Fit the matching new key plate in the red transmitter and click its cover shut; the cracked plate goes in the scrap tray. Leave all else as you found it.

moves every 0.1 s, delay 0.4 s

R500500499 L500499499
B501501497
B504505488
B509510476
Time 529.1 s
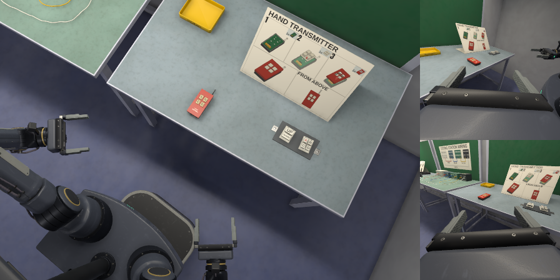C578 R503797246499511599599487502110e515715174 L393792320599507511511494401110e340712297

R499499501 L499501501 B513515464
B517519453
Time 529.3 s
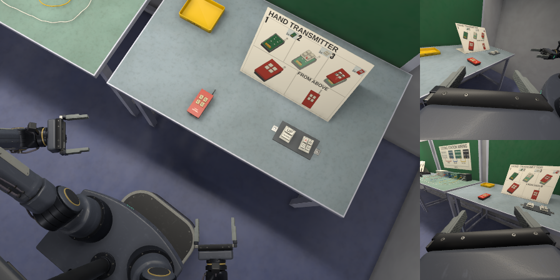C578 R503797245499511599599487502110e515715174 L394792320599507510511494401110e341712297

B521523443
R500500501 L500500501 B523525437
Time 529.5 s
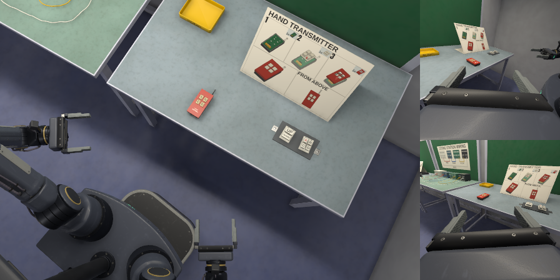C578 R504797244503511599599487499110e513715173 L397792323600507507507494400110e343712302

B525528430
B527529426
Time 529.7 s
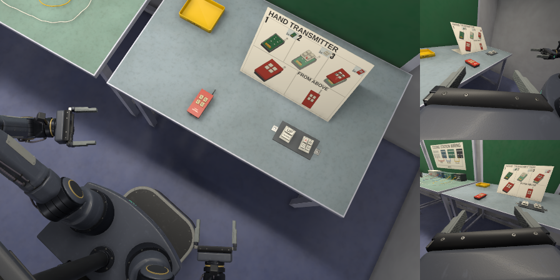C578 R505797243510511599599487492110e508714171 L404792329600507500500494400110e349712312

B528529425
B528529424
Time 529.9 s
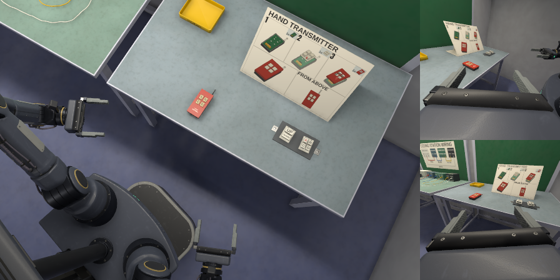C578 R506797242519511598598487482110e503714169 L414792337599507490491494401110e357712325

B528529425
B525527433
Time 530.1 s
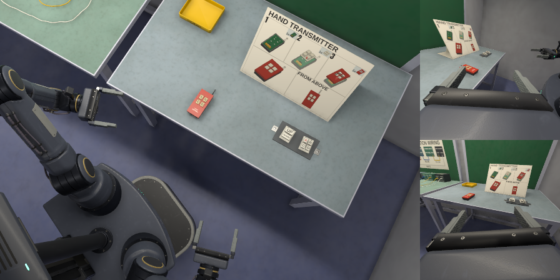C578 R507797239530511595595487471110e496714168 L426792344598507479479494402110e369712339

B523526436
B519522445
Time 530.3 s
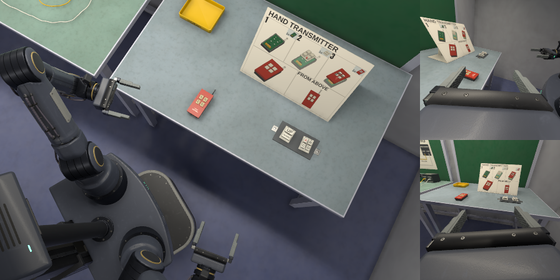C578 R508797236541511590591487460110e488714166 L440792350594507467468494406110e383712352

B516518456
B512514466
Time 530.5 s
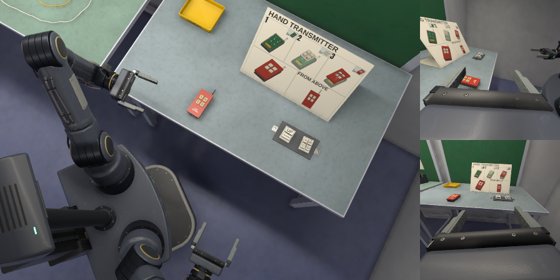C578 R509797234550511586586487451110e482714167 L453792354590507458458494409110e396712362

B508509476
B504504490
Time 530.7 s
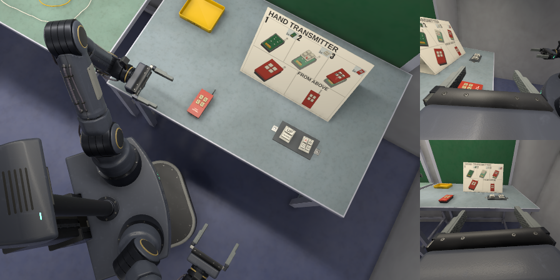C578 R509797232558511581582487443110e476714167 L465792357586507450450493413110e408712369

hold
hold
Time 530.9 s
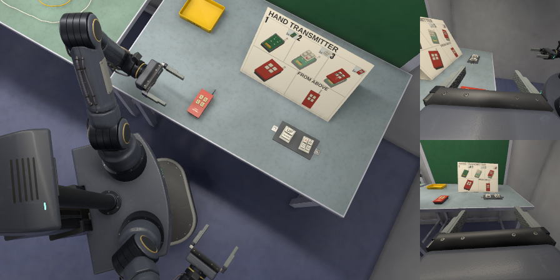C578 R509797231562511577578487439110e473714168 L472792358583507445446493416110e416712373

R503505505499498503465 L501500500501500501460
R507512512498495506500 L503502501502501502460
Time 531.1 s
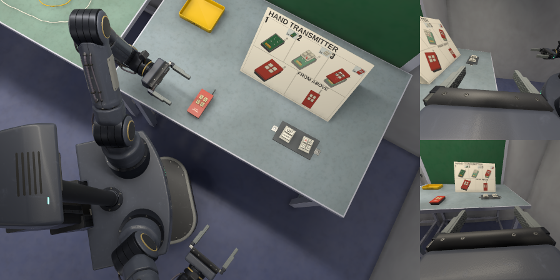C578 R509797230564511576577487438110e472714168 L474792358582507444444493417110e419712374

R511519520496491509500 L505504503503502503460
R515524525495489511500 L507505504504502504500
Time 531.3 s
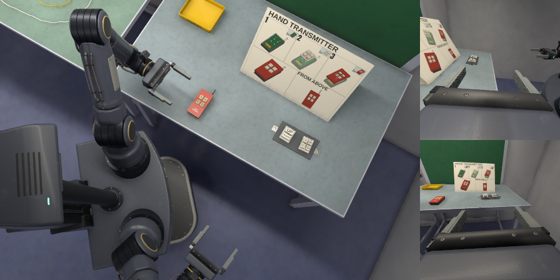C578 R509797230564511576577487438110e472714168 L474792358582507444444494417110e419712374

R518526530494489513500 L509506505506502506460
R518527533492489514500 L510507505507502507460
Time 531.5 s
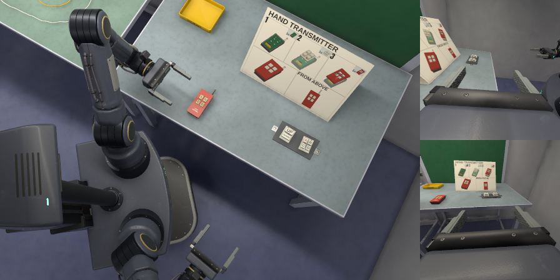C578 R511800233560515578580490441106e474715169 L475792358582509443444494418110e419711374

R518525537491490513500 L510508505507503507460
R519523543490491512500 L510508506507503507460
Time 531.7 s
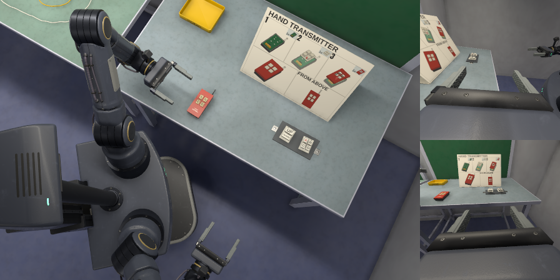C578 R514805238552522583585495448077e479716171 L476794359581513442443494418093e420711373

R518520546489493511500 L510508507507503507460
R515516546489495509500 L509507506507502507465
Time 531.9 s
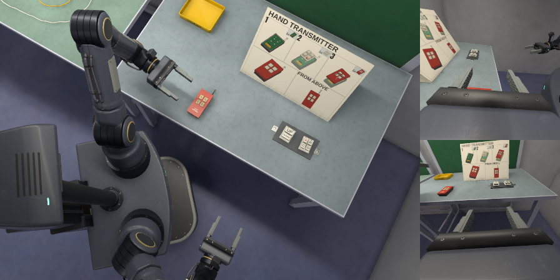C578 R519811245542532585590501455075e485718174 L479795360579520442442496419064e420709372

R512513549489496508500 L509507506507502507500
R510510550489497507500 L509507506507503507500
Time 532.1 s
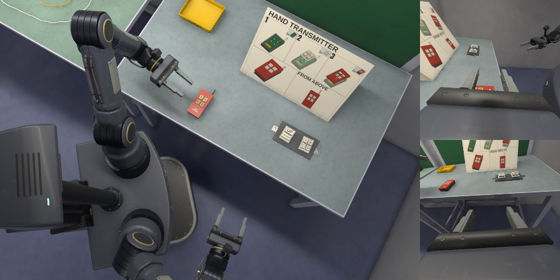C578 R523816255532541585592507462075e492719180 L481797361576528441440497420035e421709371

R507506552489499505500 L509508506507503507500
R503503551490500504500 L509508506507503507500
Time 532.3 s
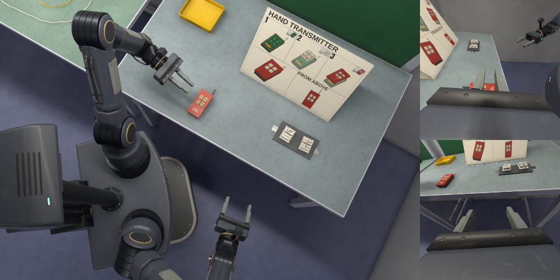C578 R527820265525550583593511465075e497720187 L483799363573535441438498421007e422708369

R499500551491501503500 L509507506507503507500
R496498551492502501500 L509507505507502507500
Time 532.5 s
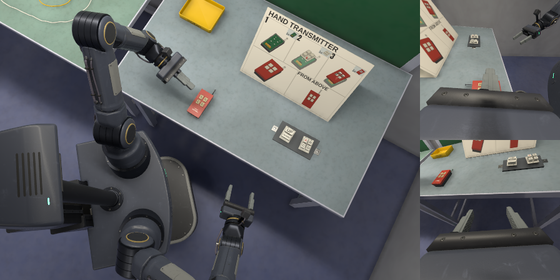C578 R530823277520558579593514467075e502721195 L486801364570542442437499423000e423707369

R491496550493502501500 L509507506507502506500
R487495551493502500500 L509507506508503507500
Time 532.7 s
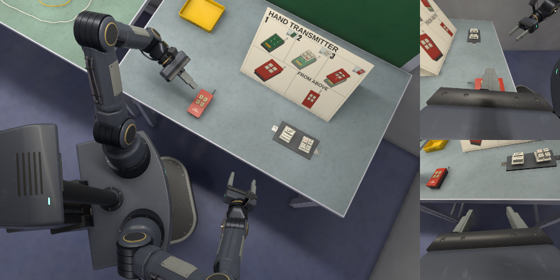C578 R531824289517565574593514466075e505721204 L488803366566548443435499424000e425707368

R484494550494503499500 L509507506508503507500
R481492548495504499500 L509506506507503507500
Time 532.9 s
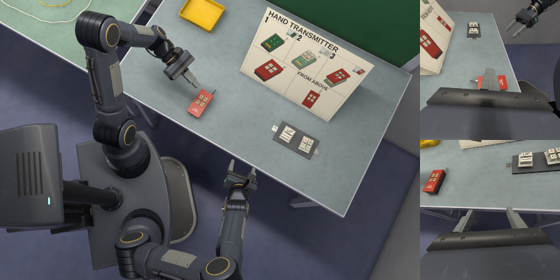C578 R530824300517570570592513464075e505720215 L490804367562555444433499425000e426706368

R477491545495504498500 L509507506507502507500
R473491544496504498500 L510508505507502507500
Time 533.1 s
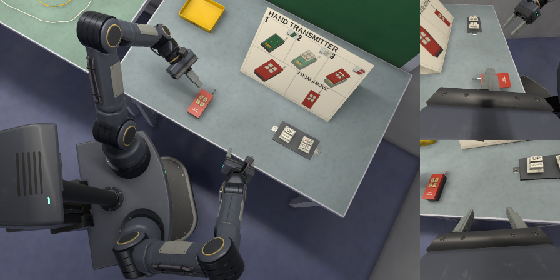C578 R528823312518573566592512462075e503717228 L492806369558561446432500427000e427706367

R470489542497504498500 L509509506507503507500
R466489541498504498500 L509512506507503507500
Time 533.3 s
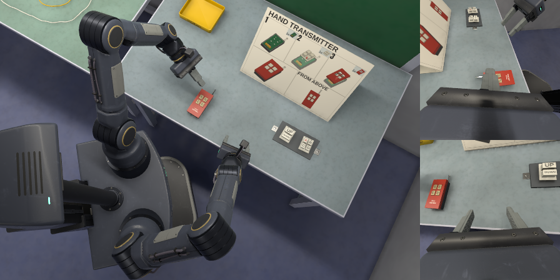C578 R524822323520576562590510459075e496714242 L495808370553567448430500429000e429706367

R464490538498504497500 L508517505506503506500
R461491536499505497500 L507521505506502505500
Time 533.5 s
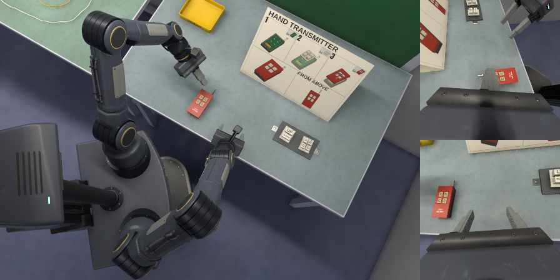C578 R518820332523578559589507456075e487712254 L497810372549572451429500430000e431707367

R459494533499505497500e450505528 L504521503504501503500
R459500530500504497500 L502517500
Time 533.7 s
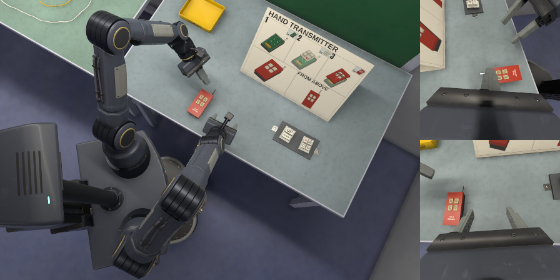C578 R511818342525579556588506453075e476711263 L499813373544577454427500432000e434708368

R471513521500503498500 L500512500501500501500
R483523512500502498500 L500507499
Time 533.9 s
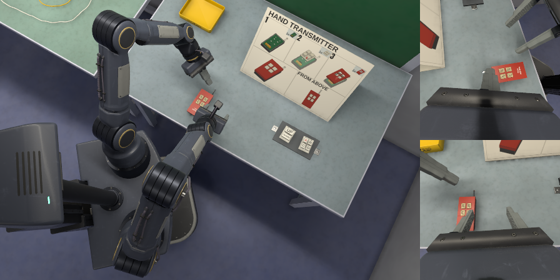C578 R503816350529579554586503449075e465711270 L501818375540581456426500433000e437710369

R493520504 L500503498
R497510500 L499501498
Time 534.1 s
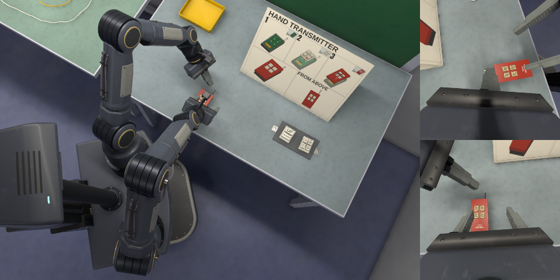C578 R494816357532578553585501447075e454713276 L501822375539581457425500433000e440712371

L499500499
hold
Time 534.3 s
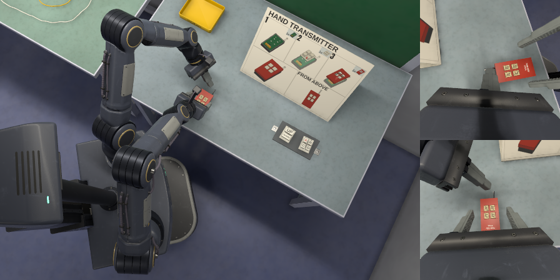C578 R490821360534578552584500445075e448718281 L502824375538582457426500433000e441713372

hold
hold
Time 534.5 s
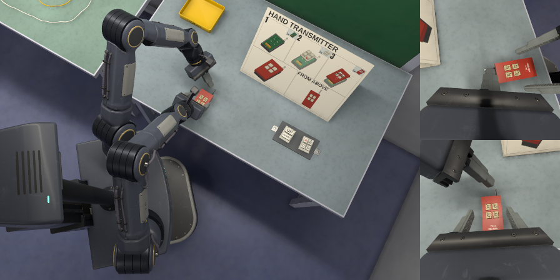C578 R490824361535578552584500445075e446720283 L502824375538582457426500433000e441713372

hold
hold
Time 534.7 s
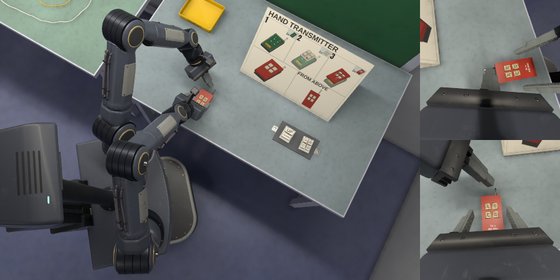C578 R490824361535578552584500445075e445720283 L501824375538582457426500433000e441713372

hold
R499499498 L499498498
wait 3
R503504503 L503505496
R507511508 L505511493
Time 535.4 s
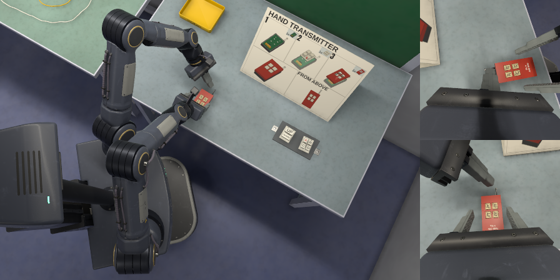C578 R490824360535578552584500445075e445720283 L501824375538582457426500433000e441713372

R510518510500500501500 L507517491
R510520511 L507520491500501499500
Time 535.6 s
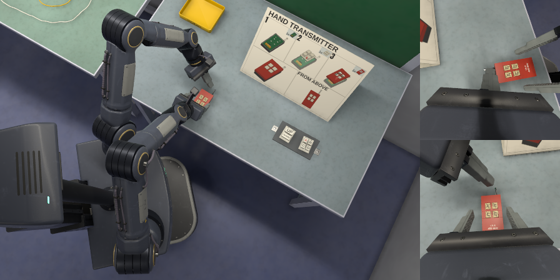C578 R490824360535578552584500445075e445720283 L501824375538582457426500433000e441713372

R506515507 L504515494
R501508502500500500460 L501508498
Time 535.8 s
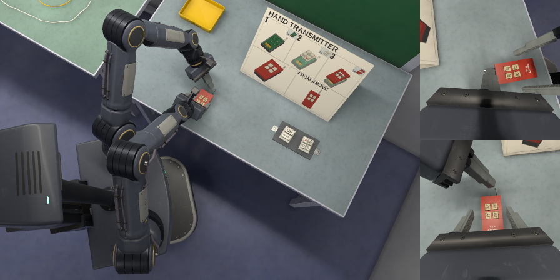C578 R491826362535578552584500445075e447722285 L503827373538582457425500433000e442714373

R499502499501500500460 L499503499
R500501499501500500460
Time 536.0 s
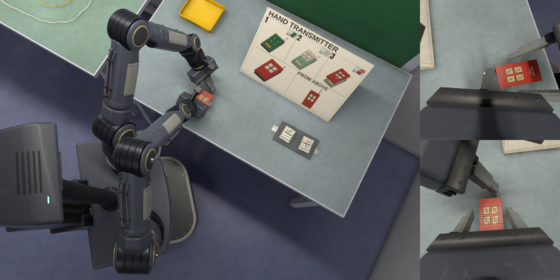C578 R494831365534578552584500445075e450726288 L504831372538582457425500434000e445718375

hold
L500499499
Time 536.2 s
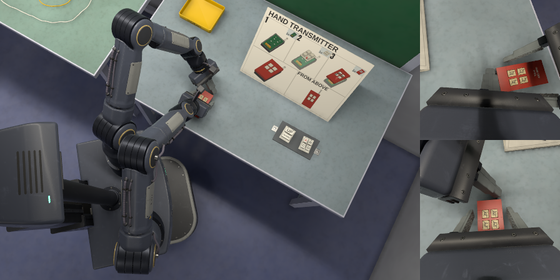C578 R494833366534578552584500445075e451728289 L505833371538582457425500434000e446719376

R499499498500500500460
R499499498500500500490
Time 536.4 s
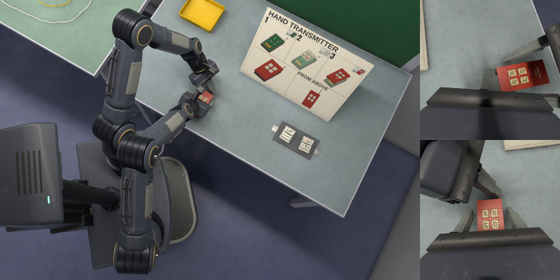C578 R494834366534578553584501445075e450729289 L505834371538582457425500434000e446719376

R499499499500500500490
R499499499500500500490
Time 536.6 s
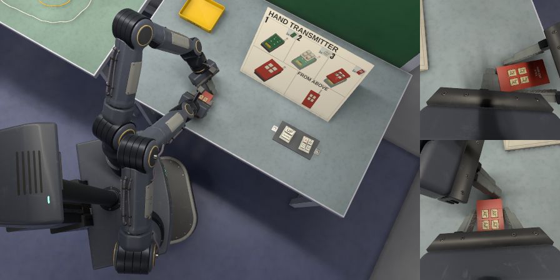C578 R494834366534578553584501445057e450729289 L505834371538582457425500434000e446719376

hold
hold
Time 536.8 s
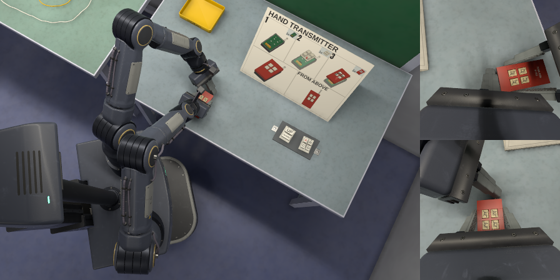C578 R494834366534578553584501445057e450729289 L505834371538582457425500434000e446719376

L499501499
L499504499
L499507499
L499511499
R499497499 L499512499
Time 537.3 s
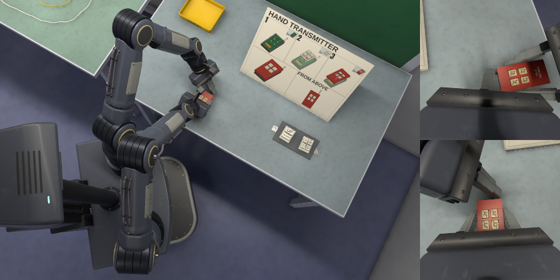C578 R494834366534578553584501445057e450729289 L505834371538582457425500434000e446719377

R499495499
R499494498
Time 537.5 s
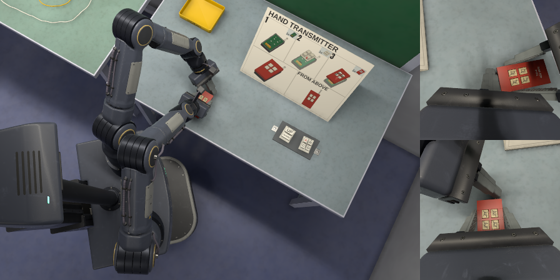C578 R494834366534578552584501445057e451728289 L505834371539581457425501434000e446720377

R499491498
R499488498
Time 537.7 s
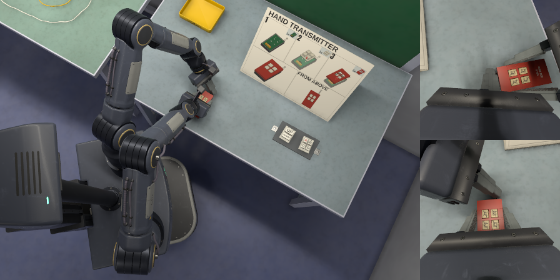C578 R494834366533579552584501445057e452728289 L505834371539581457425501434000e446720377

R499491499500500499500 L499509499
R500491499 L499504498
